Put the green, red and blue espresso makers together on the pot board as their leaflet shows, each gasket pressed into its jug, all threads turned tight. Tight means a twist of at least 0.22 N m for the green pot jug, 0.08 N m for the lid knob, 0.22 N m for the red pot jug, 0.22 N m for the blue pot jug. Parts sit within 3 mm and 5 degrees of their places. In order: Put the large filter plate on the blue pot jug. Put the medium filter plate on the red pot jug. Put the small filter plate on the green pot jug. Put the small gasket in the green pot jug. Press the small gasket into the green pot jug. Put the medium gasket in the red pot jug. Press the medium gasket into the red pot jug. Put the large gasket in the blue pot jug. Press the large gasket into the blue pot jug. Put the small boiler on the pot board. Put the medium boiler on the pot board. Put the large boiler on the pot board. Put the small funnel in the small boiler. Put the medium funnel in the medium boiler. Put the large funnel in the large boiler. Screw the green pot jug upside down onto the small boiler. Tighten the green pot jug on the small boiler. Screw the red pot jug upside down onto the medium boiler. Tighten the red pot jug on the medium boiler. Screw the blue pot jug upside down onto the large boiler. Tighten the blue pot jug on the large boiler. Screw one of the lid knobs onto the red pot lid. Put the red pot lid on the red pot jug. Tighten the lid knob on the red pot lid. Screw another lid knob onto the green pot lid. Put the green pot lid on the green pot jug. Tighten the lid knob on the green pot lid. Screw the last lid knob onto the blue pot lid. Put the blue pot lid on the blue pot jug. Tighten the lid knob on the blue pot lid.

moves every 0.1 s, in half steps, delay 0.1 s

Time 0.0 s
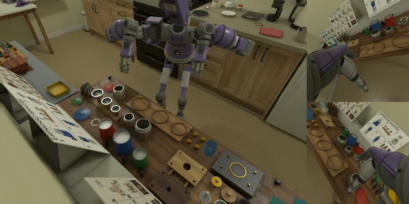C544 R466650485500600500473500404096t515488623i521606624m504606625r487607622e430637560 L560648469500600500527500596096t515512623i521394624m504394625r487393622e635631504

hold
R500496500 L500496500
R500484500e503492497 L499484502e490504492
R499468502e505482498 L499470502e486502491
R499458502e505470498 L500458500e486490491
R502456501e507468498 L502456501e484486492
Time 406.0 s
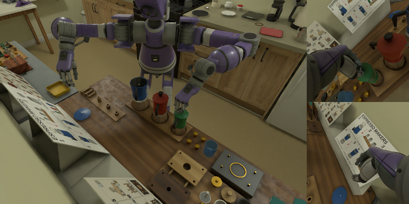C544 R408631424500600500489500401034t515523624i523572626m506572625r490540566e378607511 L535660407503600497580500560015t517472624i524443625m506441625r490460562e616605462

Li498509497r500500497
hold
hold
L500506500t498475491i498511495m499512494r500499498
L500510500t497474491i498512496
L500512500500508500500
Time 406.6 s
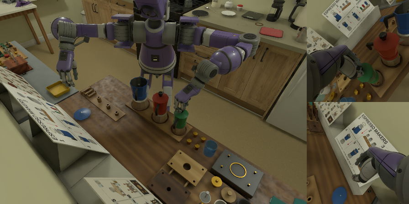C544 R408631424500600500489500401034t515523624i523572626m506572625r490540566e378607511 L535660407501600496588501547015t517472624i523443625m506441626r490459558e616606462

L500512500502524501500i498511496r500499499
L501514498503534499500
L501516498501536498500
L500514500500536500500t497474491r500499499
L502516501502536501500
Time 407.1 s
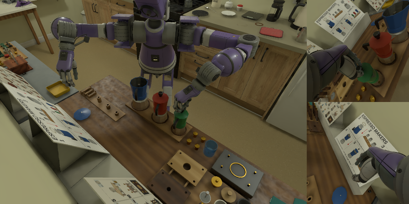C544 R408631424500600500489500401034t515523624i523572626m506572625r490540566e378607511 L535660407500600495596501527014t517472624i523443625m506442625r490458556e615607460

L500516500503538499500
L500514500503538499500t495474490
L500514500503532499500
L500516500500522500500
L500516500500516500500t493474491
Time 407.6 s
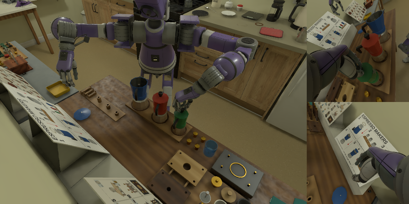C544 R408631424500600500489500401034t515523624i523572626m506572625r490540566e378607511 L535660407499600495600501498014t518472624i523443625m506442625r490457556e612609456

L500514500503514499500
L499500497500494500500
L499500497500490500500t491475491m500510496
L500504500
Lt498475491i498510496m499514494
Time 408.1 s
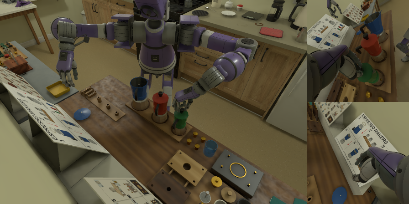C544 R408631424500600500489500401034t515523624i523572626m506572625r490540566e378607511 L535660407498600495600501493015t513472624i523444625m506440626r490457556e612609455

hold
L501502503t499479493i499508497m499512495
L502500507t499481494i499506498m500511496
L502500507t499483495i499505498m500510496
L501500504t499484495m500510496
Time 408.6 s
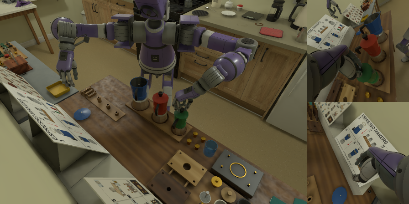C544 R408631424500600500489500401034t515523624i523572626m506572625r490540566e378607511 L535660408498600495600502492015t512472624i524444625m506439626r490457556e612609456

L499500502t499487497i499503499m500508497
Lt501490497i500502499m500507497
Lt501490498m499508497
hold
Lt501490498i499502500
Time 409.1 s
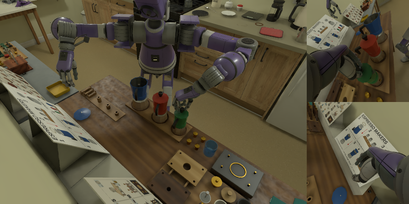C544 R408631424500600500489500401034t515523624i523572626m506572625r490540566e378607511 L535660408498600495600501492016t512473624i524444625m506439626r490457556e612609456

Li499501500
Lt502490498
Li500502499
L500500500500506500500
L499500502500524500500
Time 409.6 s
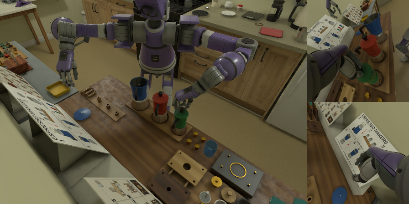C544 R408631424500600500489500401034t515523624i523572626m506572625r490540566e378607511 L535660408498600495600501492016t513473624i524443625m506440626r490457556e612609456

L501500503500540500500
L501500503500546500500
L499500502500542500500t501489497e477500475
L499500502500524500500
hold
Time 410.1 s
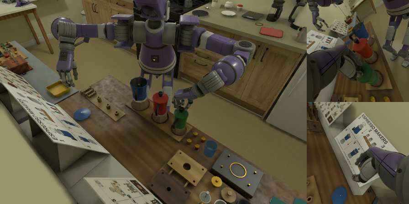C544 R408631424500600501489500401034t515523624i523572626m506572625r490540566e378607511 L535660408496600496591502458016t514473624i524443625m506440626r490457556e608610451

L500504500
L500508500
hold
hold
Lt500487497i499503499m500508497
Lt500486497i499504499
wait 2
L500502500
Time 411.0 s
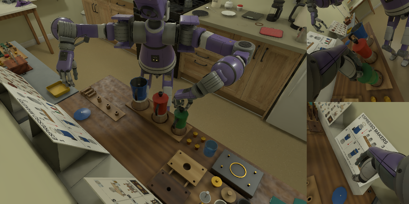C544 R408631424500600500489500401034t515523624i523572626m506572625r490540566e378608511 L535660409496600496590502457016t514473624i524444625m506440626r490457556e607610450

L500500500501502498500
L501498503500512500500
L501500503500522500500t500488497i499503499
L502500501500526500500t500490497i499502499m500507497
L500500500500524500500
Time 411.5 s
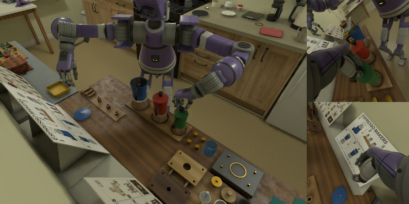C544 R408631424500600500489500401034t515523624i523572626m506572625r490540566e378608511 L535660409496600496585501447016t515473625i524443625m506440626r490457556e606610449

L500500500500516500500
L500502500
L502504501
L502506501
L500506500
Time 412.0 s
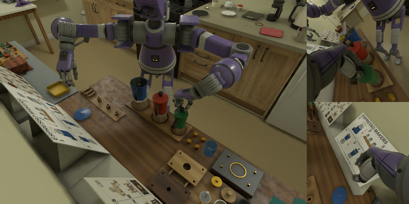C544 R408631424500600500489500401034t515523624i523572626m506572625r490540566e378608511 L535660409495600496579501439016t514473624i524443625m507440626r490457556e603611447

Lt501488497
Lt501486497i500503499m499507497
Lt501485496m499508497
L500500500
Li499503499
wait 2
Lt501488497m500507497
Lt500495499i500501500m500503499
Lt500501500i500499500m500499500
Lt500501500i500499500
Lt500501500i500498500m500498500
Lt500502500i500497500m500498500
Lt500504500i500495500m500495500r500500501
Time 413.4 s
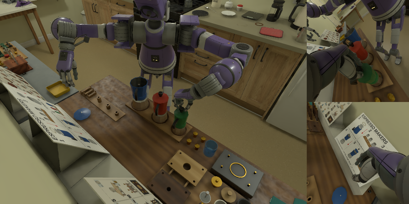C544 R408631424500600500489500401034t515523624i523572626m506572625r490540566e378608511 L535660409496600496580501439019t514475624i524442625m506439626r490457556e603611446

Lt500508500i500488500m500490500r500502505
Lt500505500r500503506
Lt501501500r500503507
Lt501497500i500497500r500501506
hold
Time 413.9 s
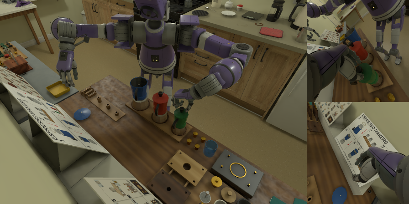C544 R408631424500600500489500401034t515523624i523572626m506572625r490540566e378608511 L535660409496600496580501439037t514481624i524430625m506429626r490460562e603611446

Lt500498500
hold
hold
L502492501
L502482501
L500474500
